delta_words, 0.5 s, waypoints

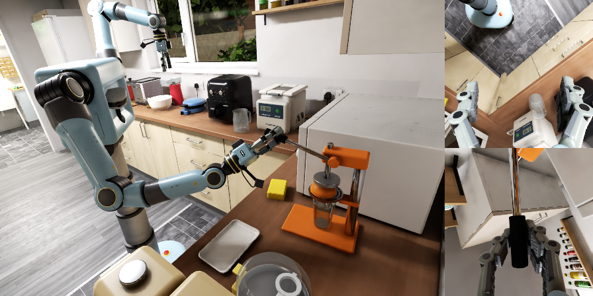R 139 271 639, 87 -48 13, 22 61 76, 17. L -313 146 1320, 0 100 0, -8 0 100, 104. Camera 599, -4 43 90, 100 10 0

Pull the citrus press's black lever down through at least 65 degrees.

R left 7 down 26 away 1 tipnear 5 cw 1 tipright 7 close 17 L up 1 near 2 tipaway 0
